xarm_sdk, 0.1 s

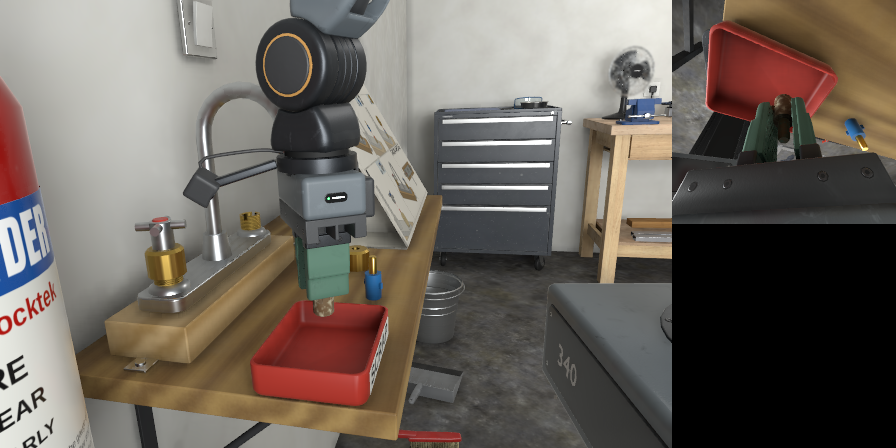R 365 -150 75, 1 -1 -100, 41 -91 1, 18. Base. Camera 307 264 240, 10 -96 -26, -99 -9 -4
arm.set_servo_cartesian([365.4, -150.4, 75.3, 179.5, -0.2, 24.5])
arm.set_gripper_position(162)
base.move(0.0, 0.0, 0.0)

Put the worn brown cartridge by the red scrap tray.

arm.set_servo_cartesian([365.3, -150.3, 67.2, 179.5, -0.2, 24.5])
arm.set_gripper_position(2)
base.move(0.2, 0.0, 0.0)
